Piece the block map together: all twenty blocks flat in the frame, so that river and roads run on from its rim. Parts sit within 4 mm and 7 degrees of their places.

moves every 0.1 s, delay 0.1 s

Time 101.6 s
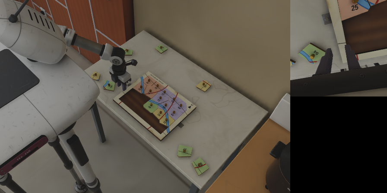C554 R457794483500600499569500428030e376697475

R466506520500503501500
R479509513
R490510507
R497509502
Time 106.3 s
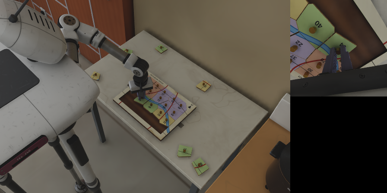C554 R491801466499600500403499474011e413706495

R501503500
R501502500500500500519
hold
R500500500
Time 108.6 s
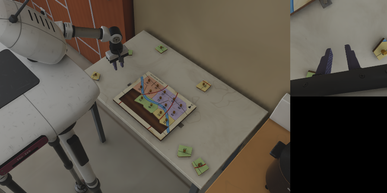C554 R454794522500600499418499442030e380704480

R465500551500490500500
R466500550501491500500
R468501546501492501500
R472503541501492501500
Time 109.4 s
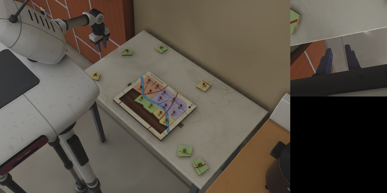C554 R433797552500600498431499427030e382712484

R500505501
hold
hold
hold
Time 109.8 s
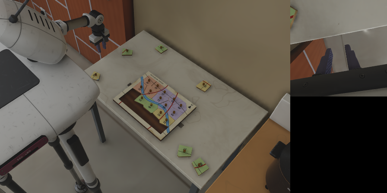C554 R433799553500600499431499427030e382713484

hold
R504494500500501500500
R510489500500504500500
R521490501500511500500
R532495502500517500500
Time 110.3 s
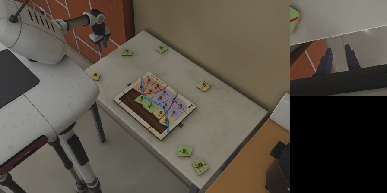C554 R436796553500600499428499431030e385711485

R545498503500524500500
R553500503500529500500
R553501503500529500500
R546502503500526500500
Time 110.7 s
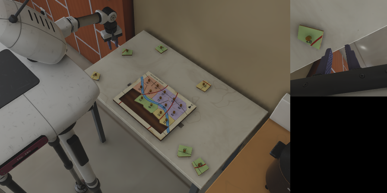C554 R456795554500600499407499462030e398714492

R533504502501519500500
R522507501501512500500
R511508500500506500500
R504507500500502500500
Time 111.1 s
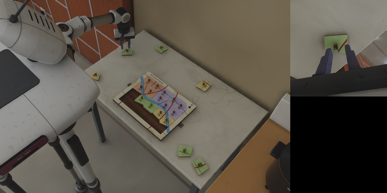C554 R469797555499600499401499488030e406717495

R501504500
hold
R500501500
hold
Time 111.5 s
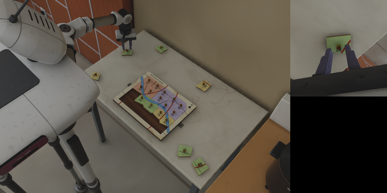C554 R469798555500600499401499488030e406717495

R500500500
hold
R500503500
R500509500
R500513500
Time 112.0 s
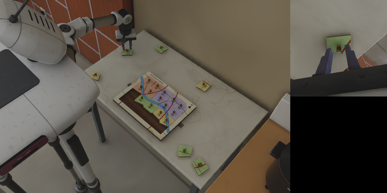C554 R469800555500600499401499488030e406718495

R500512501
R499507501500500500470
R499503500
hold
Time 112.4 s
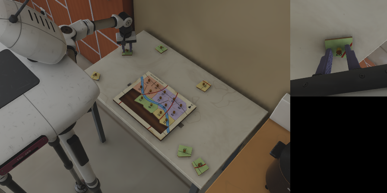C554 R469804555500600499401500488030e407720495

R500500500
hold
hold
R500496500
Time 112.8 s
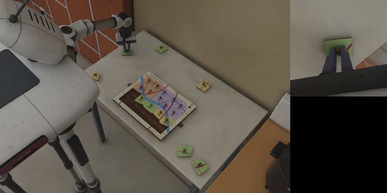C554 R469804555500600499401499488011e407720495

R500488500
R501480495500495500500
R502476486500486500500
R504479474500476500500
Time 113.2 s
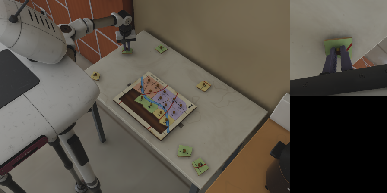C554 R470798553500600499402499482011e405715494

R505487461500465500500
R507495452500458499500
R507499450499456499500
R507500450499457500500
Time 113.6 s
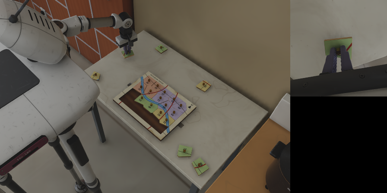C554 R472793535500600500425500434011e398707491

R507500450499457500500
R507500449499456499500
R507500449499456499500
R507500450499456500500
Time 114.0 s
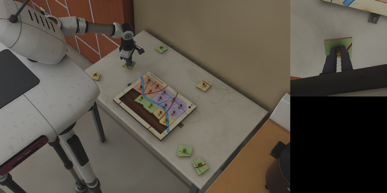C554 R475793513500600500481500402011e395699488

R507500450499456500500e498496498
R507500450499456500500e497502500
R507500451500456500500e503497501
R507501454500459500500
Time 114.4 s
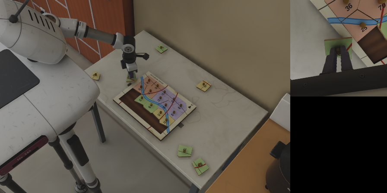C554 R477793492499600500546500411011e396697487

R506504461499465500500
R504507471499474500500
R502510482500482500500
R502510490500490500500
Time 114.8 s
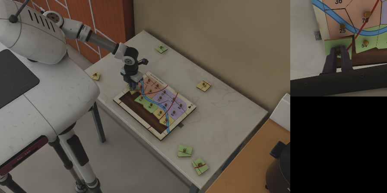C554 R479796476499600500582501443011e400696489

R501509496
R500506499
hold
hold
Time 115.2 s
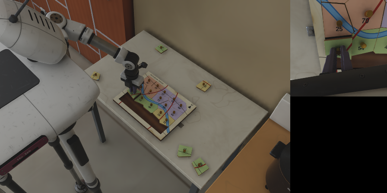C554 R479798475499600500584501446011e401698490

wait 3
R500501500
R501502500500499500500
R501503500
R501505500
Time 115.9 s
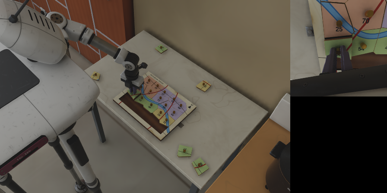C554 R480799475499600500585501447011e402699490

R501505500
R502504501
R502503501
R501503501
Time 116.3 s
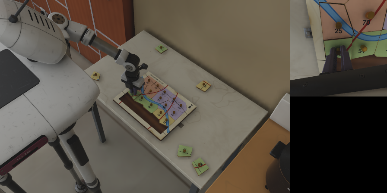C554 R480801475499600500585501447011e403700491

R500502501500500500519
hold
hold
hold
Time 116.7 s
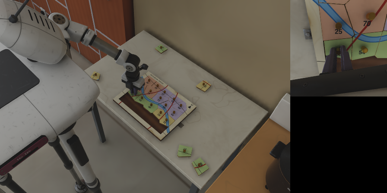C554 R480802475499600500584501447016e403700491

hold
hold
hold
hold
R499492500
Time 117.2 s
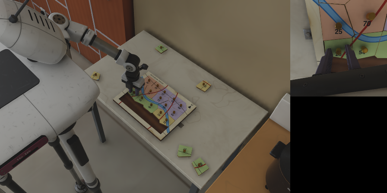C554 R480801475499600500584501447030e403700491

R497484502500501500500
R487482508500506500500
R475485515500511500500e464498484
R462491523500517500500e450509478
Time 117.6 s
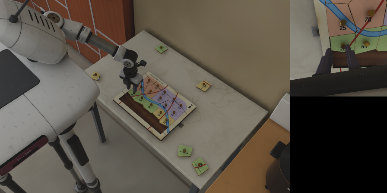C554 R473794480499600500578500437030e394697487

R452497529500521500500e447505471
R448500532500523500500e452498467
R447500532500524500500e458498466
R447500533500524500500
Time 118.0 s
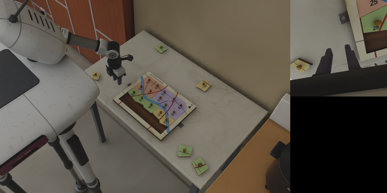C554 R450794494500600499551499414030e373698473

R447500532500524501500
R451501529501522501500
R458503526501519500500
R469506519500514500500
